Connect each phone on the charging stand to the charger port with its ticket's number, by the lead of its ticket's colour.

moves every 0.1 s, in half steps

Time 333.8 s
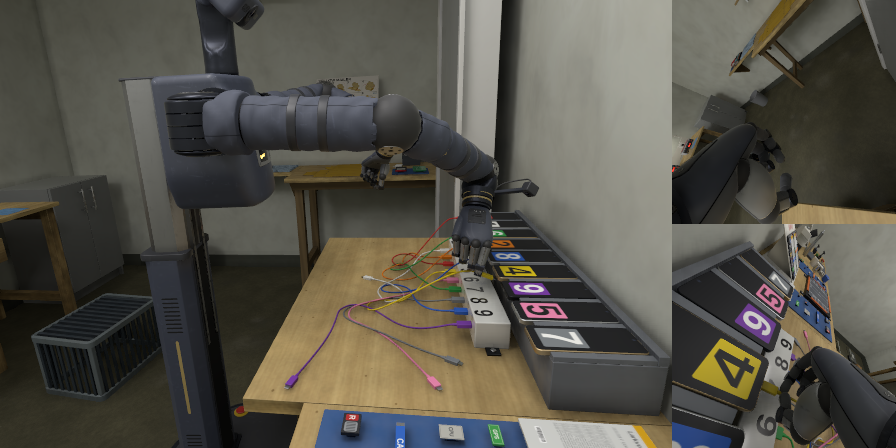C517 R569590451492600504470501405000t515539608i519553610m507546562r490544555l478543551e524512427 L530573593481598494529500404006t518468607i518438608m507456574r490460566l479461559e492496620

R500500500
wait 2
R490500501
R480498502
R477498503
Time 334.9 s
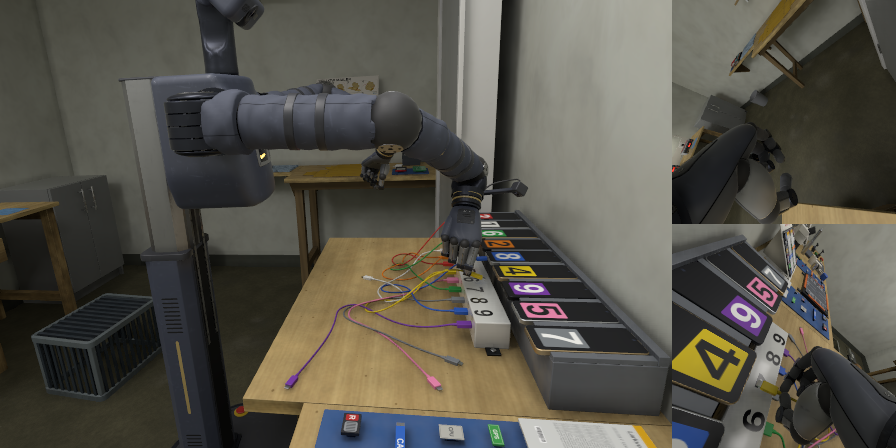C517 R564590452492600504470501405000t515539608i519553610m507546562r490544555l478543551e523511424 L530573593481598494529500404006t518468607i518438608m507456574r490460566l479461559e492496620

R503500499
R505500499
R507500500
R508500498
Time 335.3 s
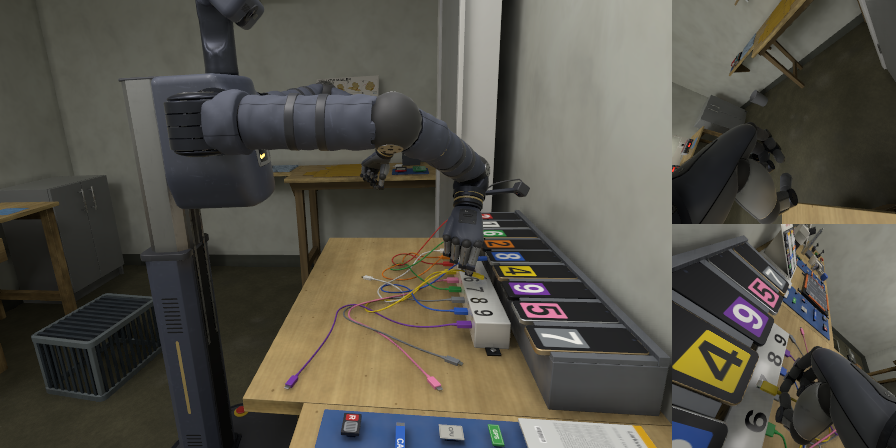C517 R564590452492600504470501405000t515539608i519553610m507546562r490544555l478543551e523511424 L530573593481598494529500404006t518468607i518438608m507456574r490460566l479461559e492496620

R508500498
R505498499
R505498499
R508500498501502498500
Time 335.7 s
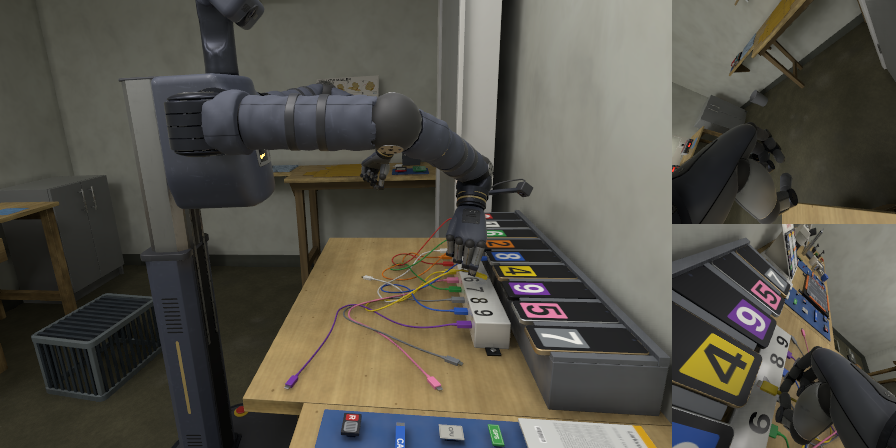C517 R566590452492600504470501405000t515539608i519553610m507546562r490544555l478543551e523511425 L530573593481598494529500404006t518468607i518438608m507456574r490460566l479461559e492496620

R508500498
R510500499
R510500499
R507500500
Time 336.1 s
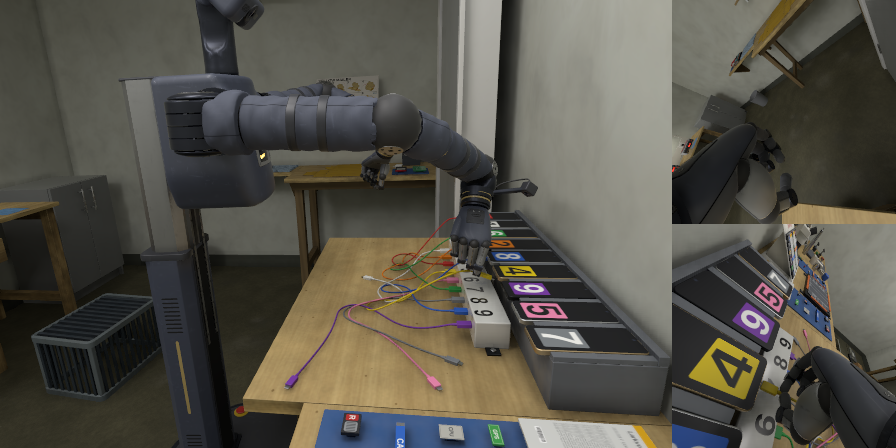C517 R568590451493600504469502405000t515539608i519553610m507546562r490544555l478543551e524512426 L530573593481598494529500404006t518468607i518438608m507456574r490460566l479461559e492496620

R505500499
hold
hold
hold
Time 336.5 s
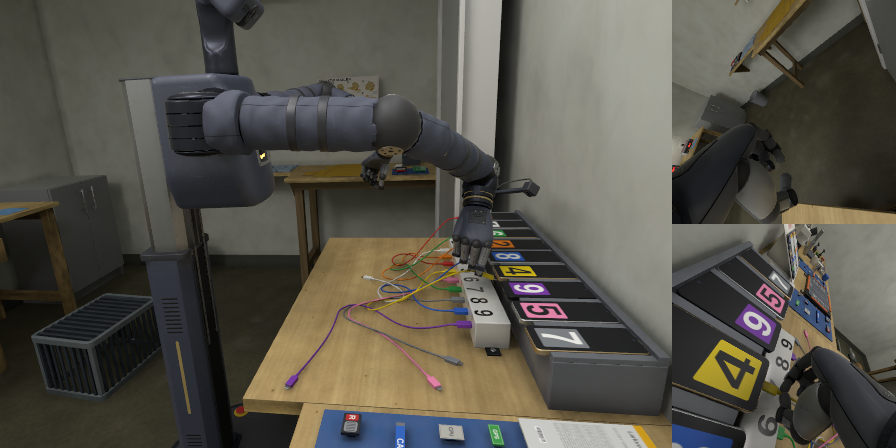C517 R569590451493600504469502405000t515539608i519553610m507546562r490544555l478543551e524512427 L530573593481598494529500404006t518468607i518438608m507456574r490460566l479461559e492496620

R490498501
R479498504
R475500503
R477500503
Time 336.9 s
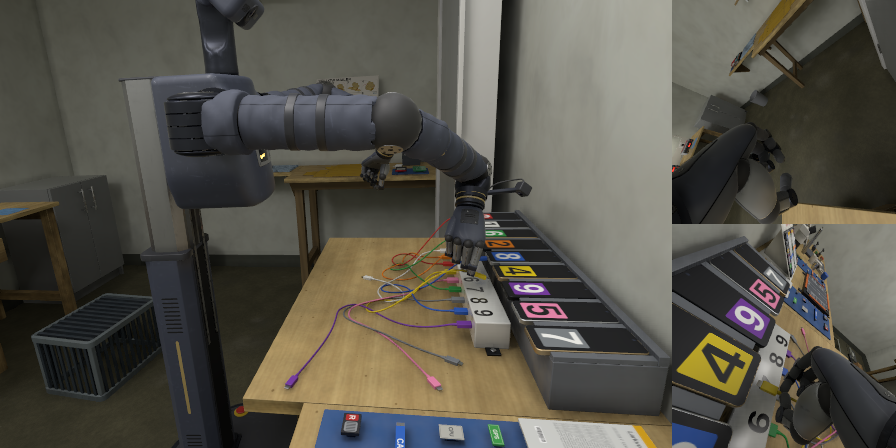C517 R565590452493600504470502405000t515539608i519553610m507546562r490544555l478543551e523511424 L530573593481598494529500404006t518468607i518438608m507456574r490460566l479461559e492496620

R486498501
hold
hold
hold
R486494503499492502500
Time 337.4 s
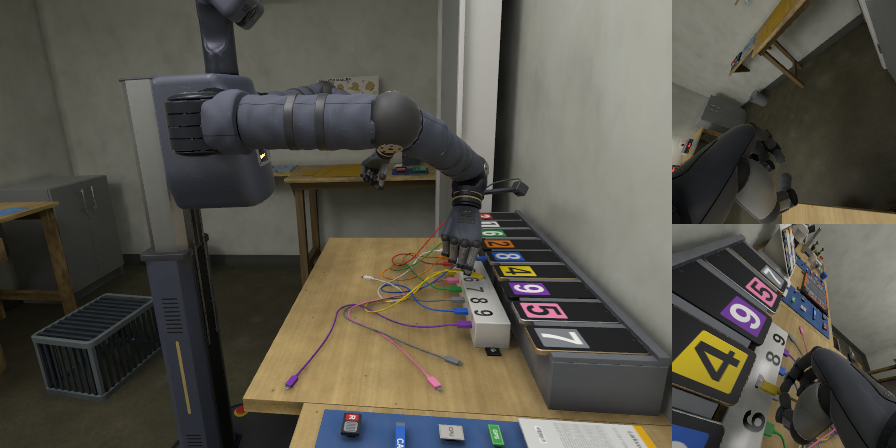C517 R564590452493600504469502405000t515539608i519553610m507546562r490544555l478543551e523510423 L530573593481598494529500404006t518468607i518438608m507456574r490460566l479461559e492496620

R471488506499484502500e499478486
R460490509500476500500e495474481 Le500502500
R451498512502468501500
R442508519500460504500
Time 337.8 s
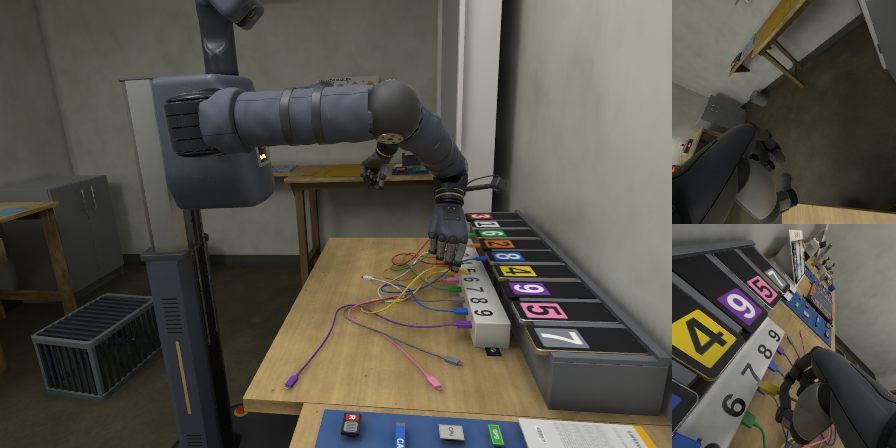C517 R556588454492600503487502401000t515539608i519553610m507546562r490544555l478543551e522506419 L530573593481598494529500404006t518468607i518438608m507456574r490460566l479461559e491496620

R437516523499452506500t504517488i504482486r500500501l501499500
R432522527499446506500t505520485i505480483
R427524529500442504500t506522483i506478481
R424524529498440503500t506524481i506476478
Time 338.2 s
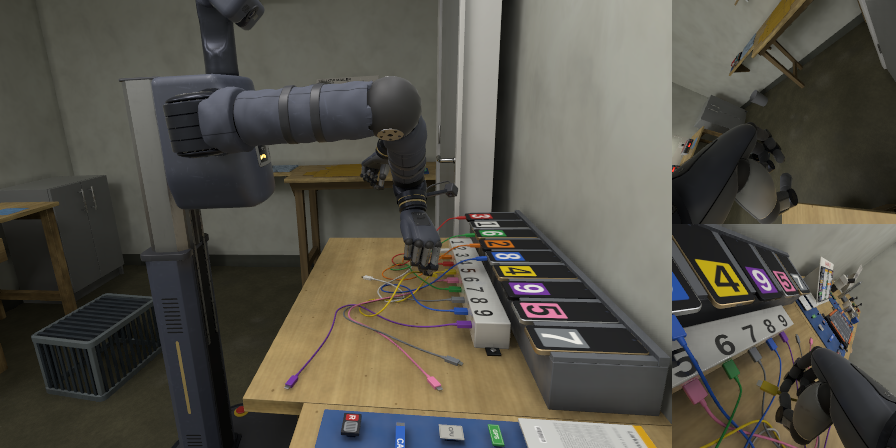C517 R541593460488599498527501404000t515539608i519553610m507546562r490543556l478542551e522505419 L530573593481598494529500404006t518468607i518438608m507456574r490460566l479461559e491496620

R425522528497440505500t507526478i507474475
R425524528497442505500t507527477i507474474
R424524529497442505500t507526479i507475476e506526522
R427522529497444505500t506522483i506477481m500500499r499500499l500501499e503536523
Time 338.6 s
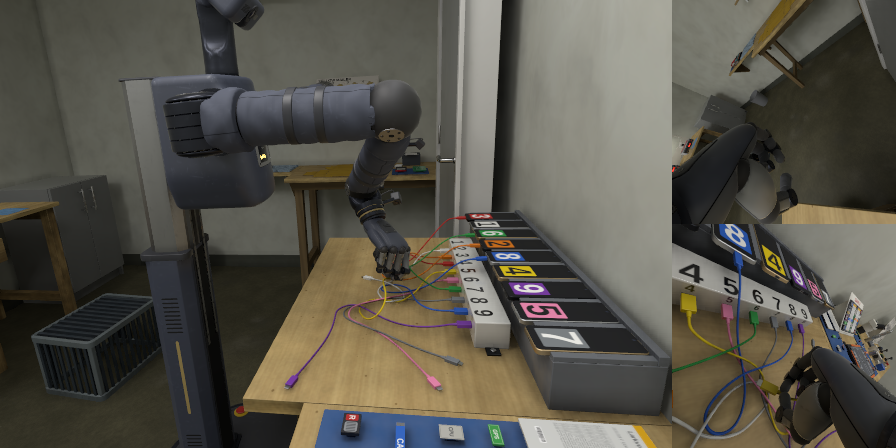C517 R524598466488599489566500425000t515540608i519553610m507546562r490543556l478542551e523507424 L530573593481598494529500404006t518468607i518438608m507456574r490460566l479461559e491496620

R435522524496448502500t505518487i505481485m500500498r499501498e504528528
R448530520497454501500t504514490i504485488m500500499e502534527
R463538515497462501500r500500499e498550515
R480540509499474502500m500500501r500500501e495552497
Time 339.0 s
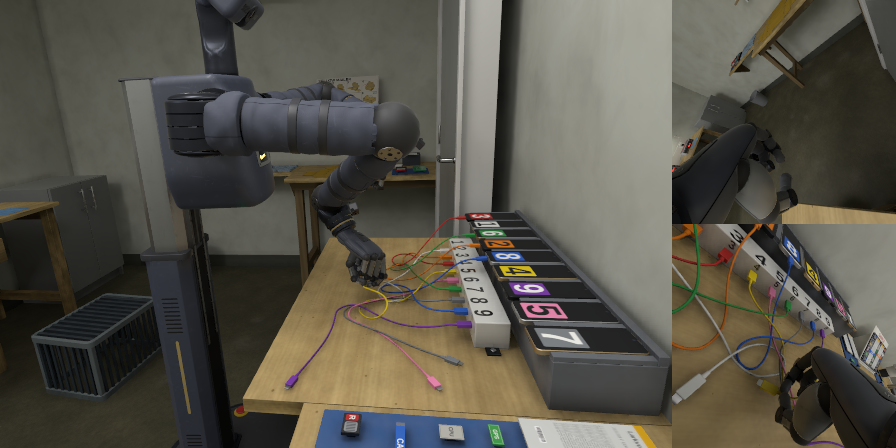C517 R513604470491598483588500453000t516539608i519552609m507546561r490544554l478543550e524516429 L530573593481598494529500404006t518468607i518438608m507456574r490460566l479461559e491496620

R492536502500484500500m500500502l500499501e493546489
R498522499501492498500t503510493i502491492m500499504r500499502l501498502e494528490
Rt502499497i500503497m500497506r500498505l501497506
Rt501492500i498511499m500497509r500498506
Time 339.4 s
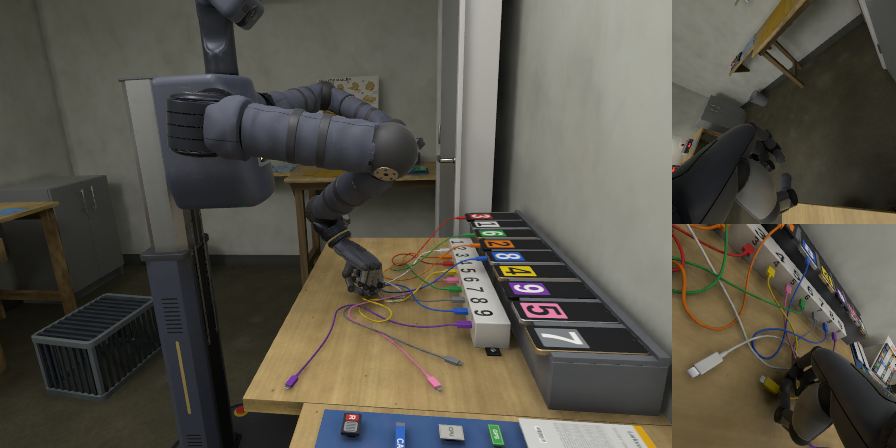C517 R512609470493598482592500460000t517539606i520553607m507544565r490542557l478540553e522522427 L530573593481598494529500404006t518468607i518438608m507456574r490460566l479461559e491496620

Rt500491500i498512500m499499508r500498508l501499507
Rt500493501m499500503
Ri500503500m500500502r500499503l501500502
Rm500501502r500500502l500500501
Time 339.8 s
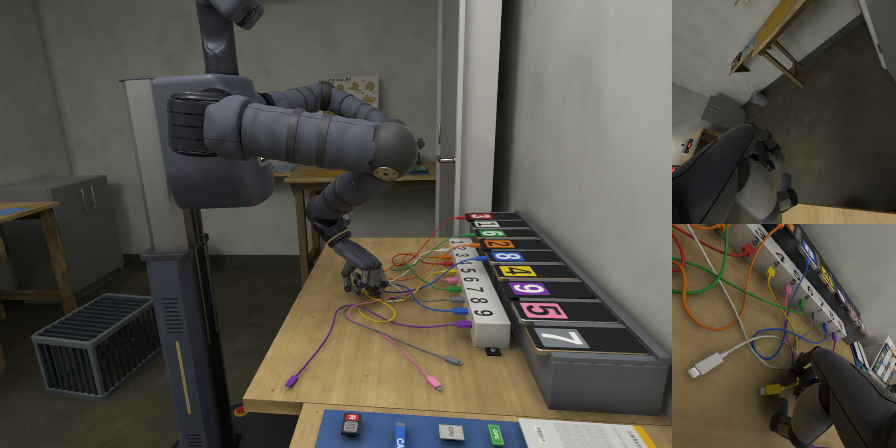C517 R512609471493598482592500460008t518530606i518564607m506542572r490540565l479539559e522522427 L530573593481598494529500404006t518468607i518438608m507456574r490460566l479461559e491496620

R500498500r500500501
R501488498
R499474497
R494462490
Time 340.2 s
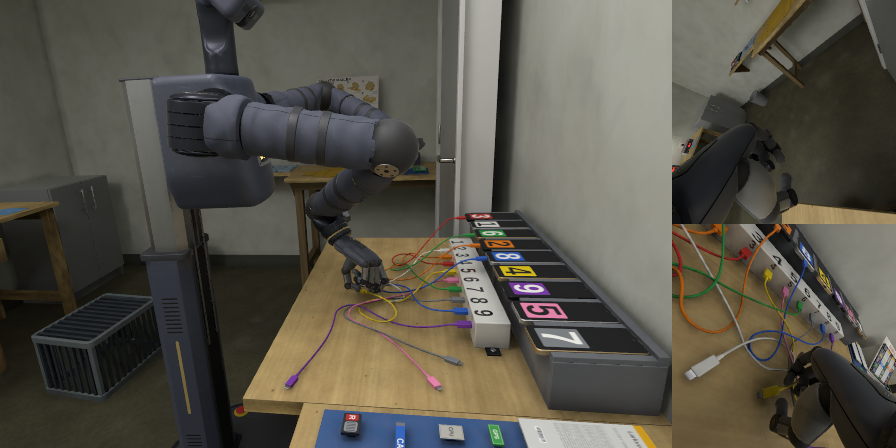C517 R512606470493598482592499460009t518530606i518564607m506543574r490540566l478539560e523520427 L530573593481598494529500404006t518468607i518438608m507456574r490460566l479461559e491496620

R491458480
R492464479
R492474481
hold
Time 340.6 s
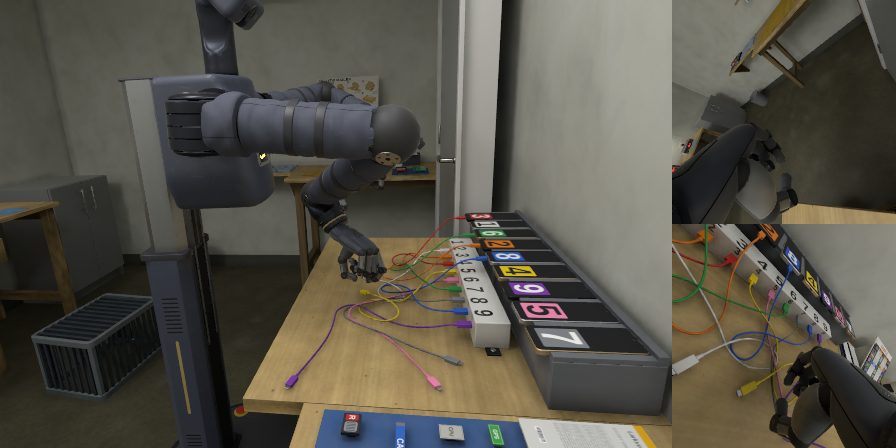C517 R510599466493598483592499460009t518530606i518564607m506543574r490540566l478539560e523515422 L530573593481598494529500404006t518468607i518438608m507456574r490460566l479461559e491496620

R499498497
R500500500
hold
R499498497
R502496485500508500500
